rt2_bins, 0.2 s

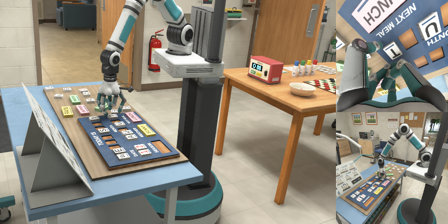R 480 250 61, 0 0 -100, 99 14 0, 50, tips 0 -47 147, -20 7 93, 15 21 148, -16 22 147, 13 4 122. Base. Camera 769 1767 684, -33 -87 -37, -94 33 7

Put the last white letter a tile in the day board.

0 137 93 134 128 128 125 174 128 128 128 128 128 128 128 129 128 128 128 128 128 128 128 128 128 128
